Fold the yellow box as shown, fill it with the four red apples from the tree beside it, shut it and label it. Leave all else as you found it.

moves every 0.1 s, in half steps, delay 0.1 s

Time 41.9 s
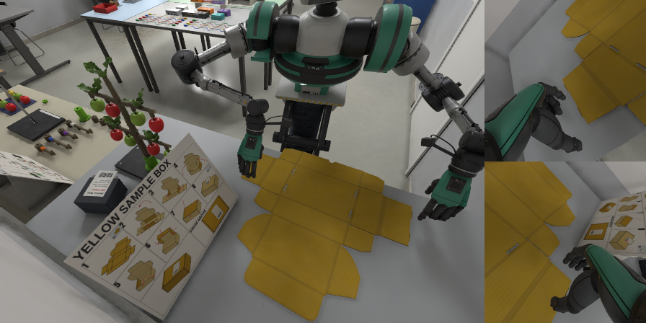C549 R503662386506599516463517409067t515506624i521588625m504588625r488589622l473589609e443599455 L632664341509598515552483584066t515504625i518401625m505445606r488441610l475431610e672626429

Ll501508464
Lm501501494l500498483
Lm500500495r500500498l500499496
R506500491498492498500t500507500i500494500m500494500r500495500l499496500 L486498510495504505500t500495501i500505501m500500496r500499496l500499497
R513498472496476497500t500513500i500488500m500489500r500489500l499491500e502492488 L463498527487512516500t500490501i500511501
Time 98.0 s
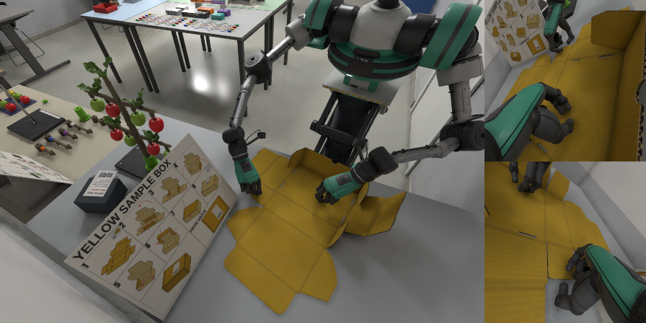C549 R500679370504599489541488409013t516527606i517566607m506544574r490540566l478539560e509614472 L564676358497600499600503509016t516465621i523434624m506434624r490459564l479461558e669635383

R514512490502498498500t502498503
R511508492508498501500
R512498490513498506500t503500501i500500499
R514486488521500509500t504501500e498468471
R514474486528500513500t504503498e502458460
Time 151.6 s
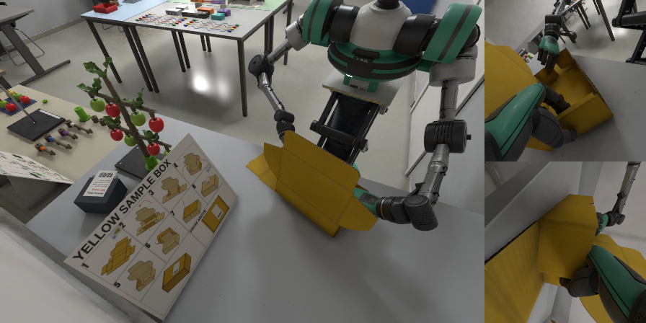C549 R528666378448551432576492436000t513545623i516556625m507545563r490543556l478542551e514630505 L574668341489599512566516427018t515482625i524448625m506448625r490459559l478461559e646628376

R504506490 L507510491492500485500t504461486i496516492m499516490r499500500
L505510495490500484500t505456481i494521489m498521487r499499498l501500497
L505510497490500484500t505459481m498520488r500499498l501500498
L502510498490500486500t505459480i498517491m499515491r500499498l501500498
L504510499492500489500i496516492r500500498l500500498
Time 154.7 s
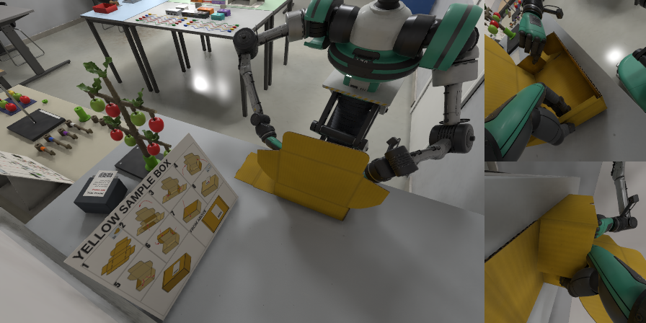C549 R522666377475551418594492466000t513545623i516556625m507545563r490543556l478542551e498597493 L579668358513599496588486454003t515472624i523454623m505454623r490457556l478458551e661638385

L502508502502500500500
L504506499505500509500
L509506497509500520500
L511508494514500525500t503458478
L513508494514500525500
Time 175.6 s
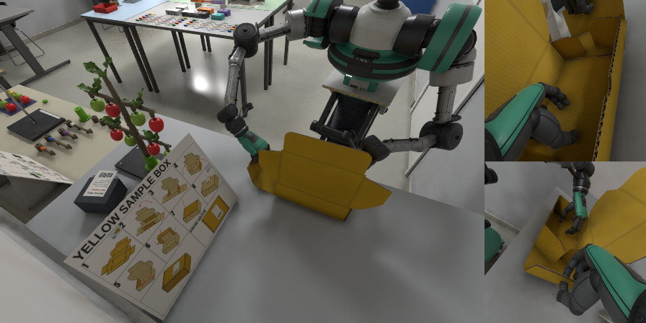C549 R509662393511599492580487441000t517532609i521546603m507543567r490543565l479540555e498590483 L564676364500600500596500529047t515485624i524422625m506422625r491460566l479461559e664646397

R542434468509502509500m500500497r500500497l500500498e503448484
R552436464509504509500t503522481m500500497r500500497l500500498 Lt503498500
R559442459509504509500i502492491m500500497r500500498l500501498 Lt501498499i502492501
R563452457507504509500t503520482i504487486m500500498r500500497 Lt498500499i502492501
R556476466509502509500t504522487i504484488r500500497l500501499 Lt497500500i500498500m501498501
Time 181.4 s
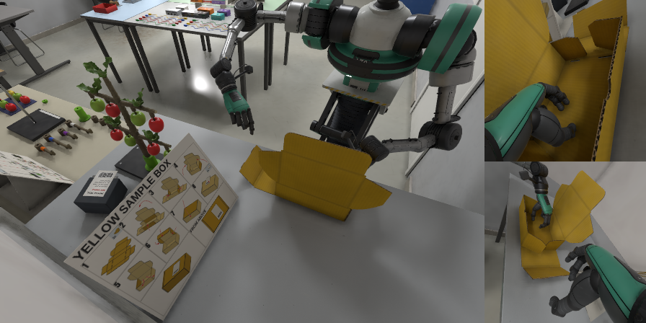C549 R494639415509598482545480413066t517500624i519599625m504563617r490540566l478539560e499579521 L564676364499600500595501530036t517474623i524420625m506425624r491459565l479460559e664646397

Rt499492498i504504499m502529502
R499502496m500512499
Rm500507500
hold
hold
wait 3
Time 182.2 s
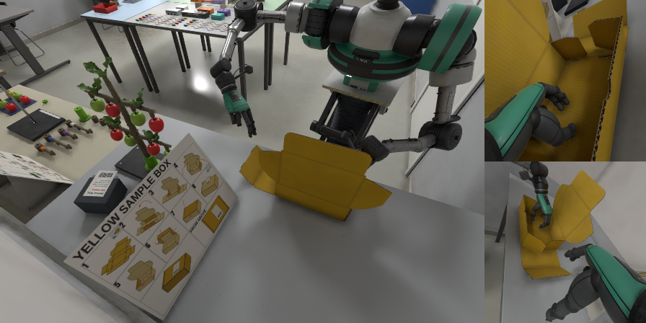C549 R494639415509598482545480413096t515488623i524606624m506606625r490540566l478539560e499579521 L564676364499600500595501530036t517474623i524420625m506425624r491459565l479460559e664646397

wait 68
R496516487495486493500t500511502i500495501m500494500
R494532477488474488500t500517502i500489501m500489500
R492540472484470485500t500516501i500488501m500488500e487516441
R492538472484470485500t500512500i500488500m500488500e490524438
R492536472484470485500t500511500i500489500m500488500e491530428
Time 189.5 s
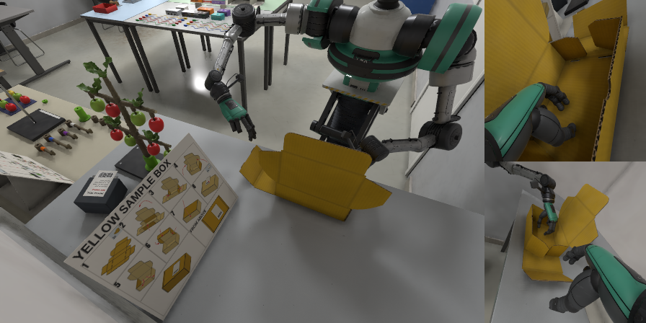C549 R493645411521595476557468424075t515504625i524594626m506595625r490540566l478539560e497582513 L564676364499600500595500530036t517474623i524420625m506425624r491459565l479460559e664646397

R494538473486470486500t500513500i500489500m500488500e496538424
R495540469486470486500t500515500i500489500m500488500e503542415
R501546470486470486500i500489500m500488500
R507550469486472484500t500508500i500488500m500488500
R513554470489476482500t500502500i500494500m500495500
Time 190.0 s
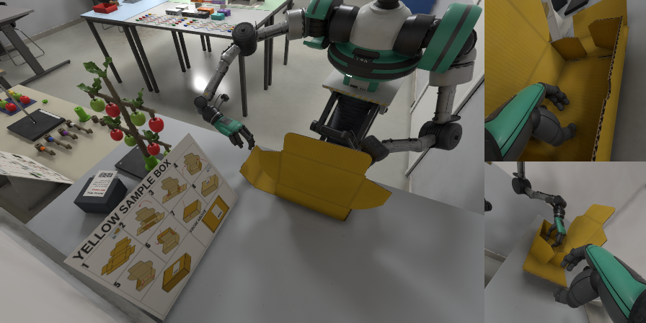C549 R493655404541587471570450448039t515522625i524576626m506576625r490540566l478539560e497592492 L564676364499600500595500530036t517474623i524420625m506425624r491459565l479460559e664646397

R521550473492486489500t500502500i500494500m500495500
R526542478t500506498i499496499m500496499r500500499
R527536484500500500500t500501500i500498500m500498500r499500500
R527532484t500505499i500497499m500498499
R516522488502500500500t501511498i499493499m500495499r500500497l501500498
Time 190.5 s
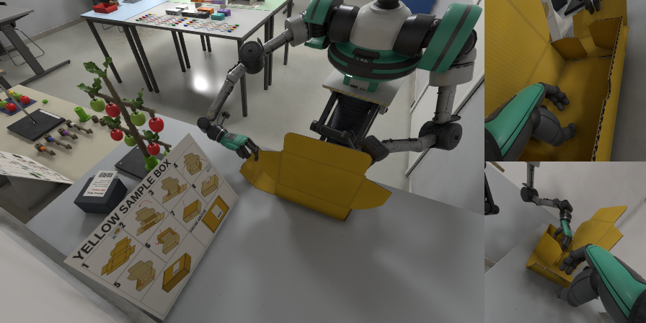C549 R500666399549582470570442458027t515526624i524569625m506569625r490540566l478539560e503604476 L564676364499600500595500530036t517474623i524420625m506425624r491459565l479460559e664646397

R505510493t500499500i500500501m500499500r501500500l501500500
Rt500495501i500502501m500501501
Rr500500502
Rt500500501i500496500m500499501
Rt500505500i500494500m500495500
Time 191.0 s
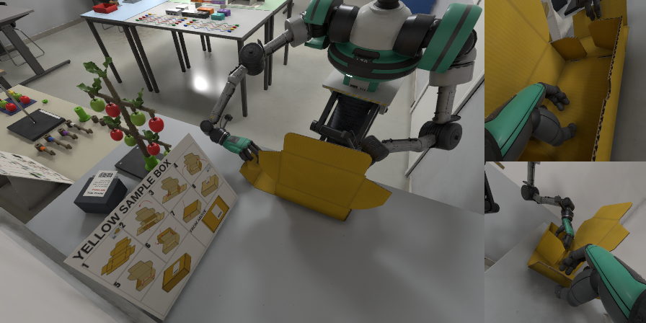C549 R502668398549582471570443458027t515526624i524568626m506568625r490540566l479539559e504605475 L564676364499600500595500530036t517474623i524420625m506425624r491459565l479460559e664646397

Ri500493500
Rt500505500i500493500m500494500
Rt500504500i500493500m500495500
Rt500504500i500493499m500495500
Rt500504500i500493500m500494500
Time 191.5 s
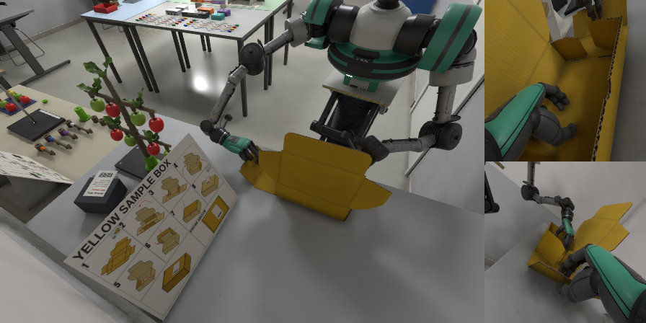C549 R502668398549582471570443457011t515533624i524557626m506560626r490540566l479539560e504605475 L564676364499600500595500530036t517474623i524420625m506425624r491459565l479460559e664646397

Rt500504500i500494500m500495500
Rt500504500m500494500
Rt500505500m500494500
Rt501514495i498491496m500494496r500500499l500500499
Rt503529486i495483492m499488492r500500497l500500497
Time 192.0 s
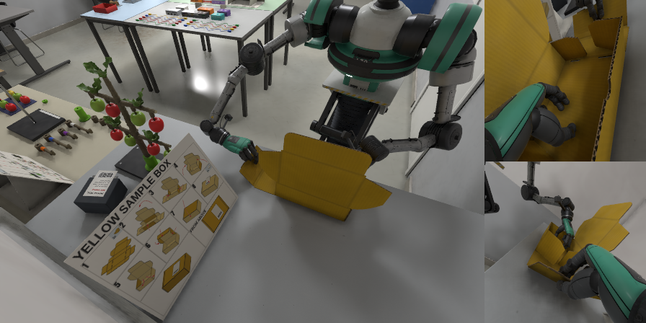C549 R502668398549582471570443457001t515536625i524552626m506553626r490540566l479539560e504605475 L564676364499600500595500530036t517474623i524420625m506425624r491459565l479460559e664646397

Rt506541475i493477488m498482487
Rm498483489r500500497
Ri491476488m498482489r500500497l501501498
Rm498482489r500500497l501501498
Rr500500497l501501498
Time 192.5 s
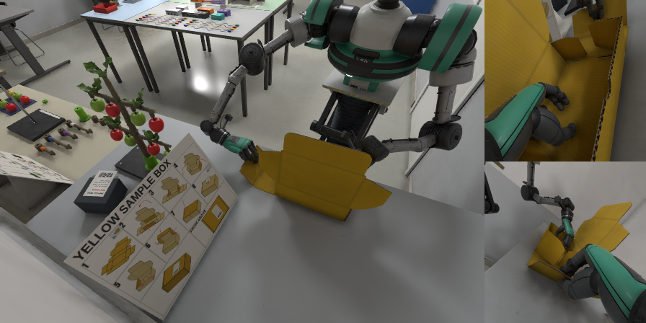C549 R502668398549582471570443458000t515539624i525550626m506552624r490540561l479540555e504605475 L564676364499600500595501530036t517474623i524420625m506425624r491459565l479460559e664646397

R499500496r500500497l500500498
R507478491507500509500
R519454485511500520500t506540476m498483490r500501497l500500498
R527442480514500527500
R532440477516500529500
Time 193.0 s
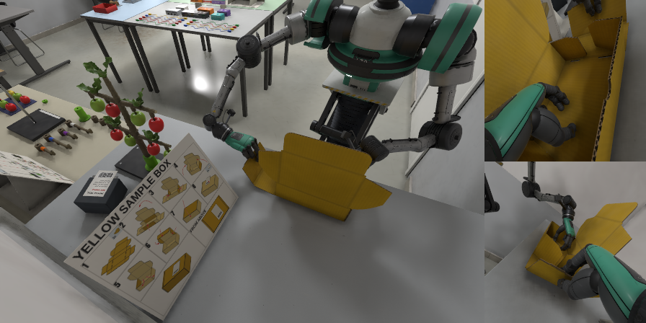C549 R505662396542588476575452455000t515539624i525550626m506551624r491540558l479540553e501599480 L564676364499600500595500530036t517474623i524420625m506425624r491459565l479460559e664646397

R537440473516500529500m498483489r499501499l500501499
R541438470516500529500
R548438467516500529500
R555442462516498527500t507540476r500501499l500501499e509430471
R563450457514498527500e515434458
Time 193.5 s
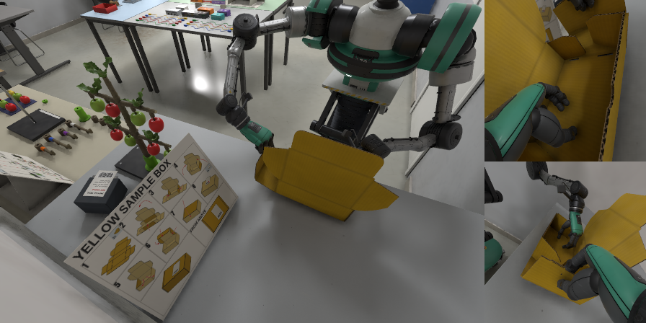C549 R514650392516598491584482449000t515537624i524548625m506550624r490542557l478541552e498582482 L563674364497600500595503530040t516480624i523423623m506426624r491459565l479460559e664646397

R570458454514498527500e523438447
R574466453514500525500t507547474i493482490r500501500e532438438
R575472451513500522500e538442437
R555480462508500513500e527470456
R533484473e513486480 Lt500501500i501497504m501494502r500501501l500501501
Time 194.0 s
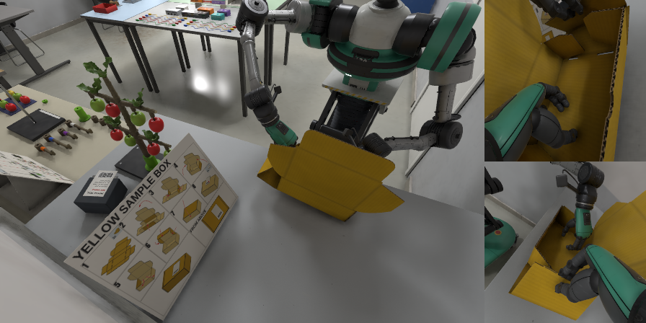C549 R530644383491599506585511449000t515542623i523545624m505544620r490543556l478542551e505565467 L564676364498600500595502530042t514482624i523424624m506425625r491459565l479460559e665646398

R506500489t507539477i495485491m499489493e503498496 Li500498502
R496510497t506537477 Lt500505501i500499501m500498501l500500501
hold
R497502495500500500500i494482490 Lt499506501i500498501m500497501
Lt499506501
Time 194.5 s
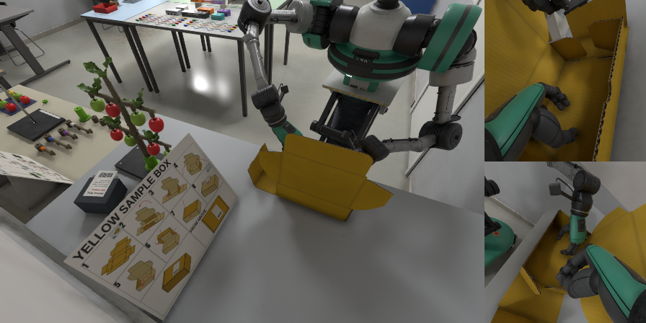C549 R531643383491599506585510449000t515544622i523548625m505544621r490543556l478542551e506565466 L564676364500600500595500530042t515481624i524424625m506424625r491460566l479461560e664646397

R493506503500504498500 Lt499506501i500497501m500496501
R483512518497516495500t505531482i495486492m499491495r500501498l500501499 Lt499507501i500496501
R475516528493524493500t503523488i496490495m500495498l500501498 Lt499508501
R475516532491528491500t501516492i498494497m499499500r500501498 Lm500496502
R475516532493528491500t500507497i499498499m499503502r499501498l500501498 Lt499509501i500495501
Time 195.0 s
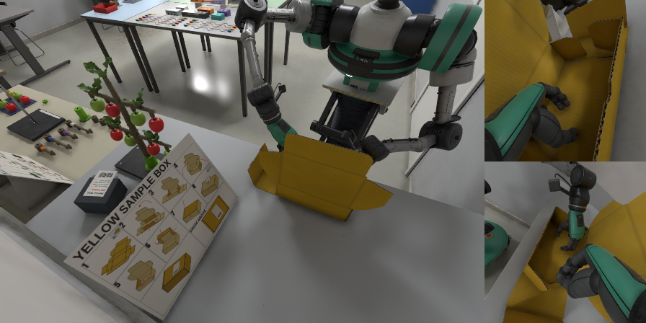C549 R528645387495600503578506438000t516544623i524548625m507545621r490544555l478543550e503565473 L564676364500600500595500530042t515481624i524424625m506423625r491460566l479461560e664646397

R475518532493528491500t498498500i500502501m498507504e478514563 Lm500495502
R474518534493528491500r500500501l501499502e479526570 Lt499510501i500494501
R474518534493528491500r500499504l501497504e482526572
R478526525493524493500m500502501r500498505l501497505e489524557 Lt499511501i500494501
R490544513496514497500t501513494i498493496m500494496r500498504l501498504e495524521 Lt499512501i500493501e502502512
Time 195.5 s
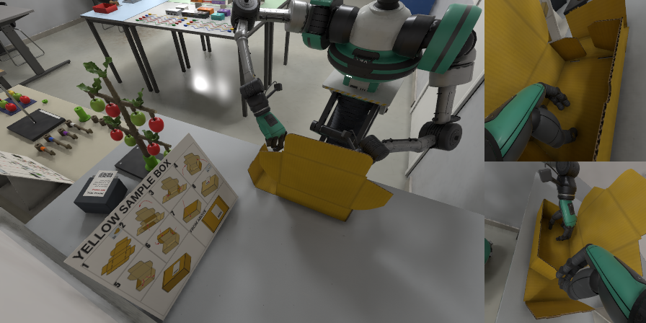C549 R522649397503600496559495420000t515541623i525551626m504551625r490543556l478542551e497569491 L564676364500600500596500530042t515481624i523424625m506423625r491460566l479461560e664646397

R499562504500506500500t504528485i495485492m499486491 Lm501494502
R500568498502504500500t505534480i495482491m499483489r500501499l500501499 Lt499512500i500492501
R510552485500504500500t504524487i496488494m498488493r500501497l500501498
R537532471t502515492i499490496m496493496 Lt499513500
R558512455500498500500t501506496i500494498m496497499r500501498l500501498 Li500491501m501493502
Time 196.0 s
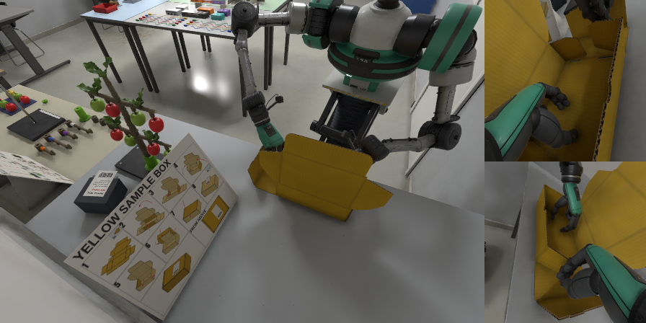C549 R524663397504600495554493416000t516547621i524550625m508550624r490542557l478541552e497575491 L564676364500600500595500530046t515485624i524424625m506423625r491460566l479461560e664646398

R563504445500496500500t500497500i500500501m496501501r500501498l500501498
R559504447500490500500t500493501i499503501m500503502 Lt499509500i500491501
R554504456500480500500i500502501r500500501l501499501
R549504469500470500500t500496501r500499503l501499503 Li500490501
R545502487500466498500t501504499i499498499m500498498r500499504l501498504 Lt499507501
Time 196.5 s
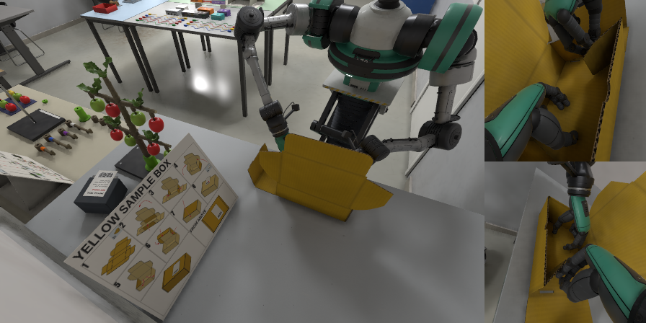C549 R540664386504600495563494423000t515541621i525551626m505552626r490543556l478542551e500575475 L564676364500600500595500530048t515487624i524424625m506423625r491460566l479461560e664646398

R538502500500468498500t503521492i496489495m499489494r500499503
R530502505500474500500t505534481i495483490m499482488r500500501l500500501 Lt499505501m501493502
R521504505500482500500i495483491m500485490r500501498l500501498 Li500490500
Rt504519489i497487494m501493496 Lt499505500
Rt502511494i500489496m499496498r500501497l500501498 Li500490500
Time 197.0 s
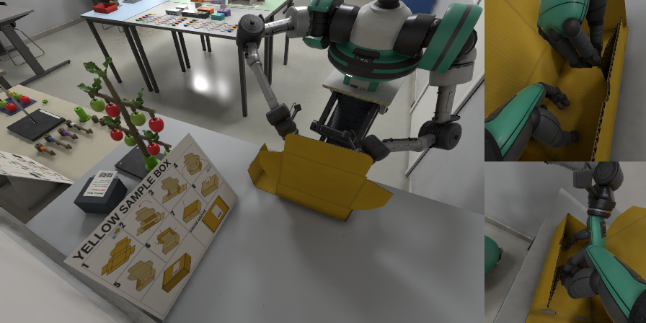C549 R548664387505600496579493440000t516550619i522552626m506546622r490543558l478541553e501580471 L564675364501600500595499530048t515486625i524423625m506422625r491460566l479461560e664646398

Rt498503497i499493498m497500500r499501498l500501498
Rt497495501i498501501m498504503r499501498l500501498 Lt499504500m500494502
R499502496t498490502i499503501m500506504r499501498
R487496492t498491502r500499501l501499501 Lt499503499
R464480482502504500500m500505502r500498503l501499503
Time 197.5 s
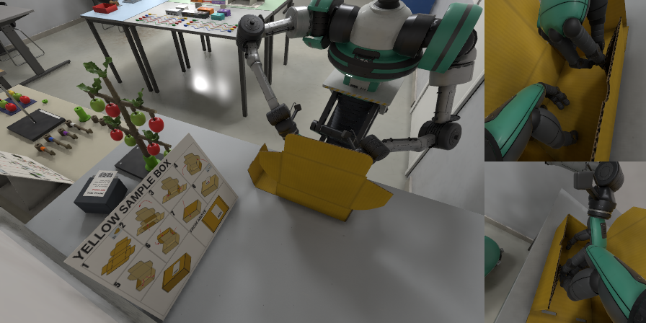C549 R548664387505600496579493440000t516545619i526551626m505548624r489544555l478542550e501580471 L564676364501600500595499530049t515486625i523421625m506422625r491460566l479461560e664646398

R447464477r500498504l501499503
R446448481502500498500t501504499i501500500m500497498r500499503l501499503 Lt499502500i501492501
R461452488500496498500t503521492i498492497m500489494
R481476493t500490502i501505501m501501501r500499507l500498506 Lt499501501
R493496495t500492503m501502502
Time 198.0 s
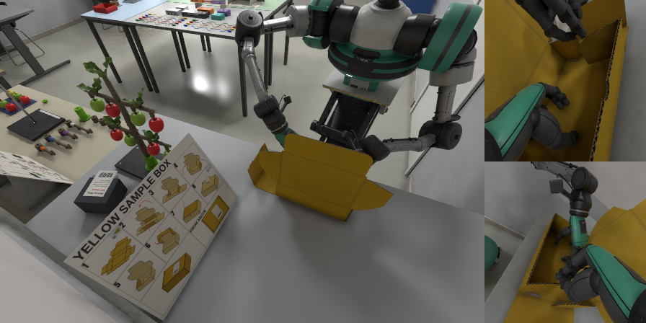C549 R538653384506600496579493440000t514545620i525547625m504548624r490541560l479540554e500578474 L564676364500600500595501530050t515486624i524421625m506422625r491460566l479461560e664646398

Rm502503502r500499505 Lt499500501i501493501
Rt500497501i501504501
Rt500500501i501503501
Lt499500500i501494501
R495506495m500499500 Lt499499500
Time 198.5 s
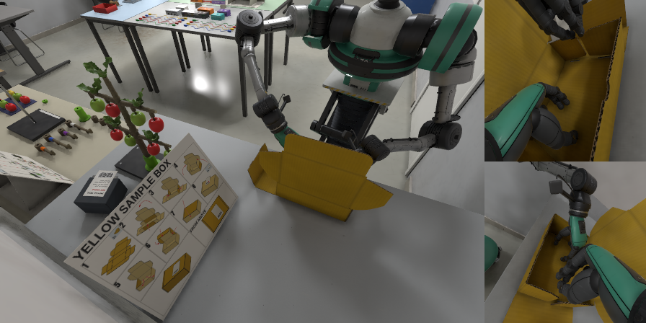C549 R538653384506600496579493440000t514535623i524549625m506551626r490540566l478539559e500578474 L565676364500600500595500530049t515486624i524421625m506421625r491460566l479461560e664646398

Rt501502500i500501500
R497506495t501502500m500499499 Lm500495503
Rt501502501 Lt499498501
Rt500502501i500502500 Li501495501
R495502495t500501501i501508501m501506500
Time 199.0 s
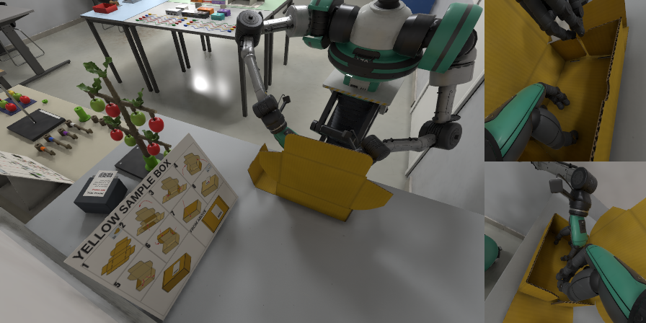C549 R537653384506600496579493440000t515537624i523547625m506550625r490540566l478539559e500578474 L564675364500600500595500530049t515486625i524421626m506422626r491460566l479461560e664646398

R469488503502498500500t500495500i501514501m501512500 Lt499497500
R439474513500496500500t501489500i502518501m500516500 Lm500495502
R422476520499494496500t500486500i500519499m500516500
R419488524497492491500t500489500 Lt499496499i501495500
R419506528494492487500
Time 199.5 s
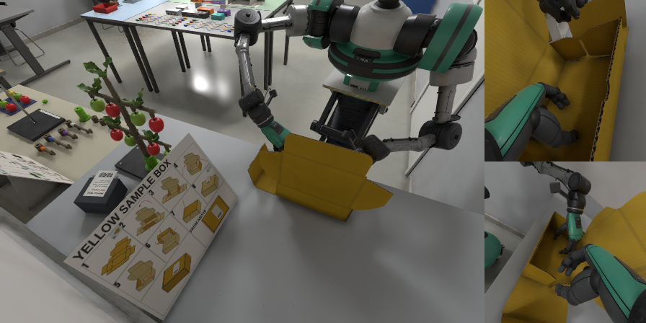C549 R525648388507600495581491442026t515526625i524567626m506568625r490540566l478539559e499578479 L564675364500600500595500530049t515486625i524421626m507422626r491460566l479461560e664646398

R418518530491492482500 Li501496500
R416526531489492480500 Lt499495500m499496502
R420524530491494480500 Lt499495500
R449518518494496487500
R479510503 Lt499494500i501497501
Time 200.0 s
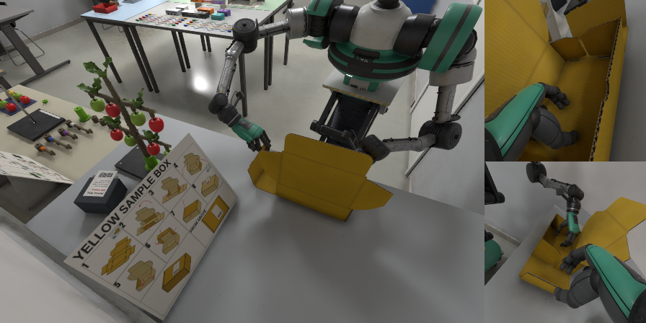C549 R505652397524596486582472450034t515522624i524571625m506571625r490540566l478539559e497588486 L564676364500600500595500530049t515486624i524422625m506422625r491460566l479461560e664646398

hold
hold
R506534491t500503500i500498500m500498500 Lt499493500
R512566486t500506500i500495500m500495500
R517570484
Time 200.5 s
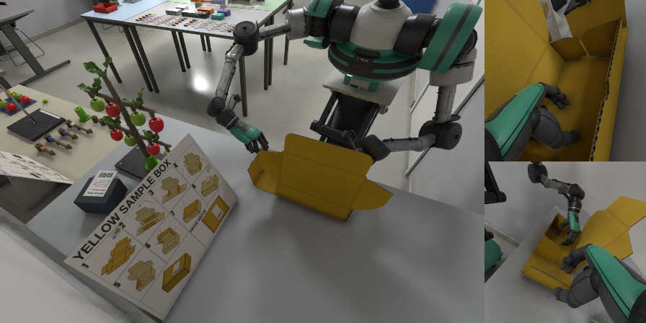C549 R506656396524596486582472450032t515523624i524570625m506570625r490540566l478539559e497590486 L565676364500600500595500530049t515486625i524421626m506422625r491460566l479461560e664646398

R512554486t500504500i500495500m500495500 Lt500493499i501498500
R507532491t501508498i500496499m500497499r500500499 Lt500492499
Rt500501500i500499500m500499500r501500500 Lm500497502
Rt501507498i500497499m500497499r501500500
Rt501512496i499494498m500494498r500500497l501501498 Lt500491499i501499501
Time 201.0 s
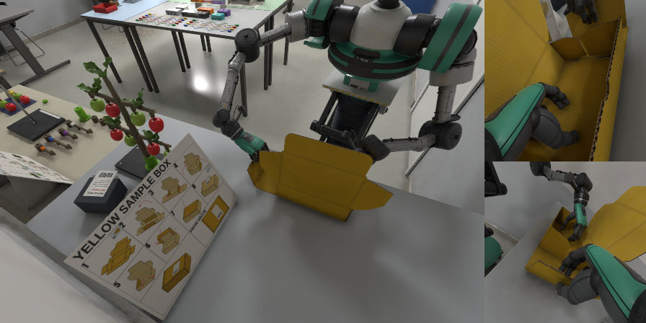C549 R508665395524596486582472450018t515531624i524564625m506565625r491540565l478539559e499595482 L564676364500600500595500530049t515486624i524421625m506422625r491460566l479461560e664646398

Rt500497501i500501501m500500501r499500501l501500500
Ri500501501m500500501
Ri501499502m500498502
Ri500496500l500500501
Ri500495500m500495500r500500501
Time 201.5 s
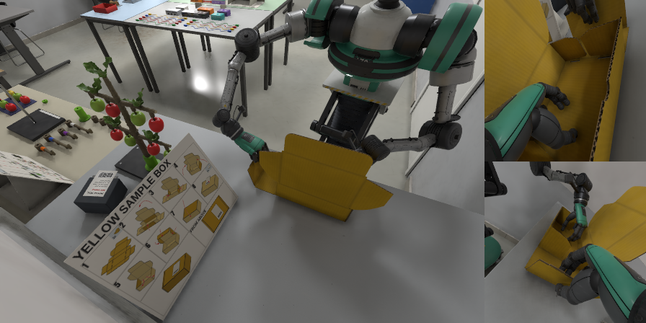C549 R508665395523596486582473450017t515529625i524562626m506561625r490540565l479539559e499595482 L564676364499600500595501530045t515483624i524422626m506422625r491460566l479461560e664646398

Ri500494500m500494500 Li501499500
Ri500495500m500494500 Lt500495500
Ri500494500m500495500
Rt500505499i500497499m500498499 Lt500496500
R497504495t501515496i499494497m499495497r500500499l500500498 L497504495500500500500
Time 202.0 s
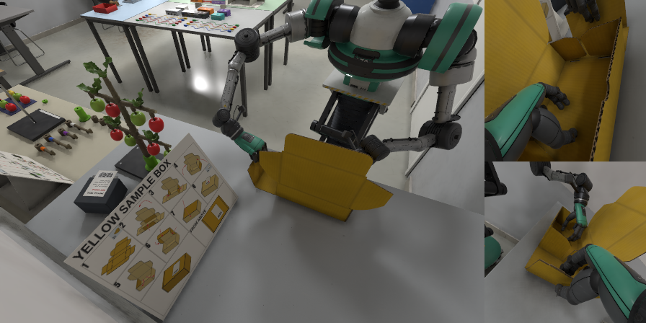C549 R508665395523596486582472450009t515529625i524553626m506553625r490540565l479539560e499595482 L564676364500600500595500530045t515482624i524422625m506422625r491460566l479461560e664646398

Rt502524493i498490496m499491495r500500497l501500497 Lt500497501
R499502496t502523492i497490496m499490495 Lt500500501
Rt502520492r500500497l501501497 Lt500504500i499501500m500498500
Rt502520492i497490496m499489495r500500497 Lt500505500
Rt504531484i496484492m499484490l501500498 L502506500t500506500
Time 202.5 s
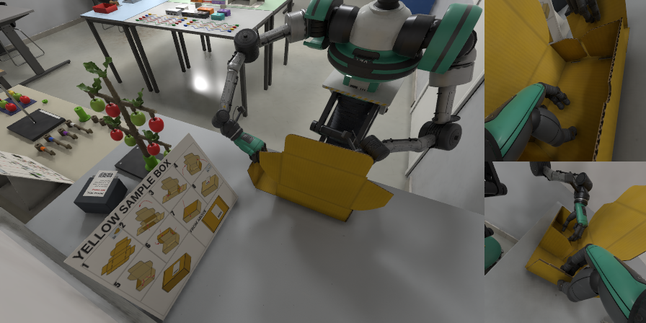C549 R508665394524596486582473450000t515538623i522550624m506551624r490540562l479539556e499595482 L564675363499600499595501530043t515480624i524421626m506421626r491460566l479461560e664646398

Rt506537479i496481490m499480488r500501497l500500498 Lt500505500i500501500m500499500
Rt506538478i495481490l500500498 Lt500506500
Rr500501497l500500498 Lm499500500
Rr500501498l500501498
Lt501504500
Lm500501500
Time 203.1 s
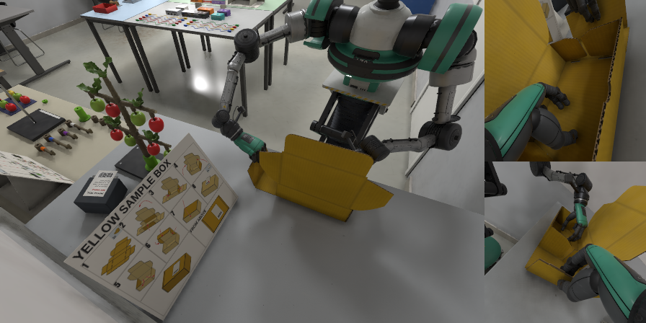C549 R508665394524596486582472450000t515538623i523549624m506550624r490541557l478541552e499595482 L564676363499600499595501530049t515485624i524422626m506421626r491460566l479461560e664646398

Rr500501499l500501499 Lt501503501
Lt500501501
R502498498502500502500
R507490497503500507500
R511480494504500511500 Lt499500500
R511476494506502511500
R511472492507502509500 Lt500499500
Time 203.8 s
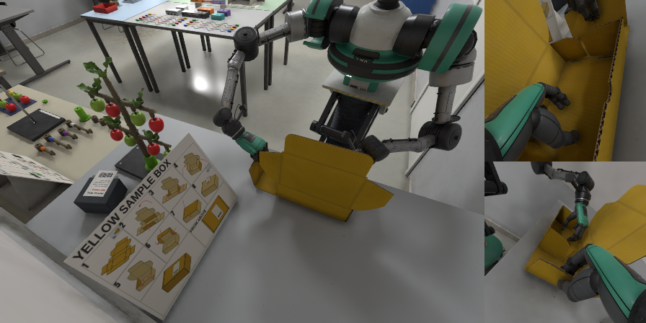C549 R509663394520597488583477450000t515538623i523549624m506550625r490542556l478541551e498592483 L564675363500600500595500530049t515486625i524422626m506422626r491460566l479461560e664646398

R516462490507500509500 Lm501501500
R518462489506500511500
R511476494m498480487r499501500 Lt499499500
Lt499498500
hold
